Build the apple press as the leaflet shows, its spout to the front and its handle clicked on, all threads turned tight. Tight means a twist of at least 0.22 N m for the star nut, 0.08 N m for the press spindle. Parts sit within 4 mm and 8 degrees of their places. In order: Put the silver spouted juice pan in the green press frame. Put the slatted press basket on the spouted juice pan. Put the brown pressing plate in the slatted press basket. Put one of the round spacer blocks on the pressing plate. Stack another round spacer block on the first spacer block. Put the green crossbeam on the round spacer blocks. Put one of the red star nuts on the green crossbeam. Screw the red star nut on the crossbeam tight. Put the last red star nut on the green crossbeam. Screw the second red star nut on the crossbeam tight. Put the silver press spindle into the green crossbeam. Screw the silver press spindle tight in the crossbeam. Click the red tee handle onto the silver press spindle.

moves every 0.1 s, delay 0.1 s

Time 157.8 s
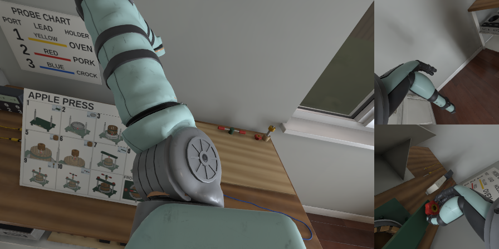C538 R451584395500600500402500518027t511519604i519560605m503558605e464506331 L412567134500600500600500492081t513510603i518411604m503411605e492548091 E415538

R501498499500546500500t508539481
R501498499500546500500
R500497499500545499500t511538481
R500497499501530499500
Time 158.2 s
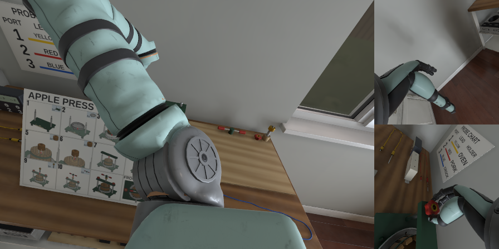C538 R452584395500600499437501577025t508521604i524559605m503557604e451507317 L412567134500600500600500492081t513510603i518411604m503411605e492548091 E415538

R499498499501512500500
Rt512538481i493473489
hold
Rt513538480i494472488
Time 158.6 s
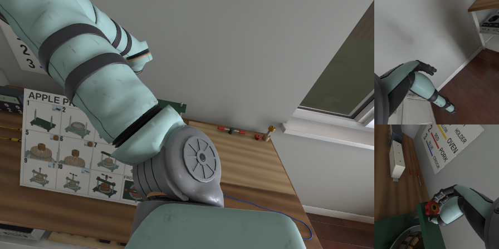C538 R452584395500600500445500584026t510520604i521560605m503557604e449508315 L412567134500600500600500491081t513510603i518411604m503411605e492548090 E415538

R499498500500505500500
R499498500500512500500
R499497500500516500500t507539480i500472489m501490496e492503489
R498497500500517500500
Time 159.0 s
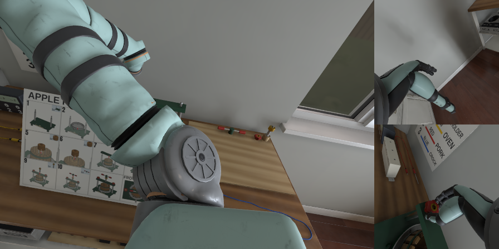C538 R452584395500600499459501591026t517519604i516561605m502555604e446509312 L412567134500600500600500491081t513510603i518411604m503411605e492548091 E415538

R498497500501516500500
R498498500501516500500
R498498500500517500500
R499498501500517500500
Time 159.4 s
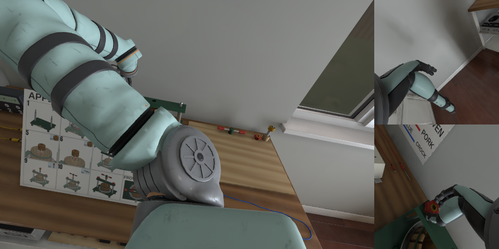C538 R452584395500600500480500598026t514520604i518560605m502556604e443511309 L412568134500600500600500492081t513510603i518411604m503411605e492548091 E415538

R499498501500517500500
R499498501500517500500
R499498501501517500500
R500498501501517500500
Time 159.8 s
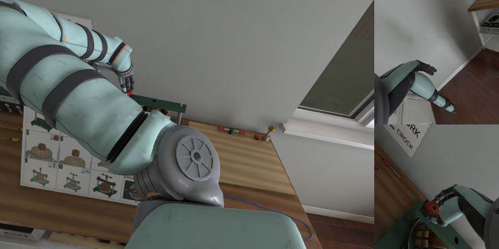C538 R451584395500600500508500600026t510520604i519560605m502557605e438518304 L412568134500600500600500491081t513510603i518411604m503411605e492548091 E415538

R500498501500517500500
R500498501500518500500
R500498501500518500500
R500498501500517500500
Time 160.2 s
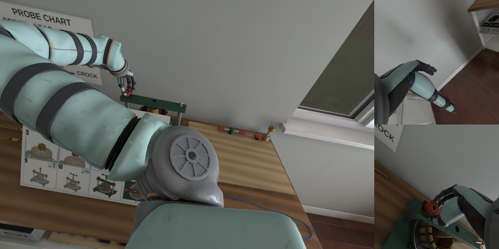C538 R452584395500600500533500594025t506520603i518559605m503557605e434526301 L412568134500600500600500491081t513510603i518411604m503411605e492548091 E415538

R500498501500517500500
R500498501500518500500t517539480i499473488m501488495
R500498501500518500500e498511504
R499497501500518500500t519539480m501490496
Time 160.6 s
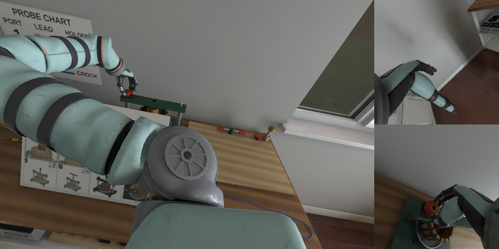C538 R452584394500600500556500583023t506521603i513558604m503555604e432532302 L412568134500600500600500491081t513510603i518411604m503411605e492548091 E415538

R498497502500517500500i504476491m501492497
R497498503500516500500
R497498503500512500500
Rt511536482i501475490m500491496
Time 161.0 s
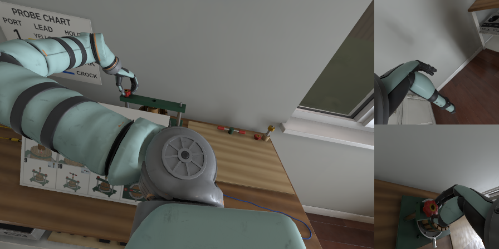C538 R452584394500600500573500569021t505523603i516558605m504554604e432536304 L412567134500600500600500492081t513510603i518411604m503411605e491548091 E415538

R497498504
hold
hold
Rt516535483i504471489m501487496
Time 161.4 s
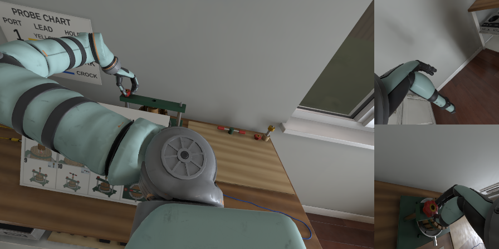C538 R452584394500600500574500568012t500530600i513557604m503551603e431536304 L412567134500600500600500492081t513510603i518411604m503411605e491548091 E415538

hold
R495498504500505500500i503471488
R494499505500512501500t516530484i500469486m501490496
R492500503499515501500t513519489i499471486m501489496
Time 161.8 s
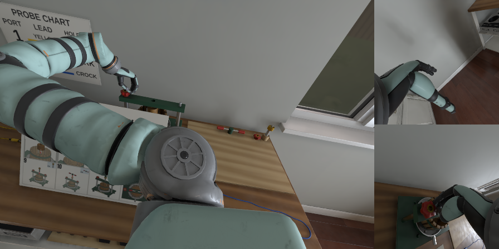C538 R452584395500600500580500560000t503544596i517551605m503548603e431537306 L411567134500600500600500491081t513510603i518411604m503411605e490548091 E415538

R491499502500515500500
R491499501500510500500i499472486m501485494
Rt509513492m500482492
Ri498472485
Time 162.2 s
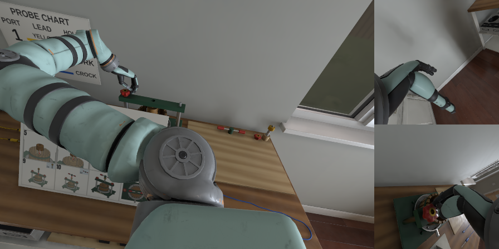C539 R452584395500600500589500546000t511553593i518549605m509551606e432538308 L411567134500600500600500491081t513510603i518411604m503411605e491548090 E415538

hold
Rm496481490
Rt505511492i497471484
Rt505511493i497472485m497481490
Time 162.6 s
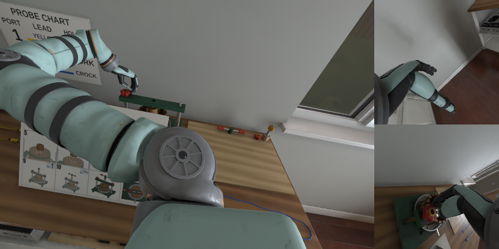C539 R452584395500600500589500546000t511553593i518549605m503549606e432538309 L411567134500600500600500491081t513510603i518411604m503411605e491548090 E415538

R492498497t504503498i498478489m501488493
R491497497t502480509i499498498m501505499
R491495497t500461511i500515500m500517500
R492493497t500460511i500518500m500515500
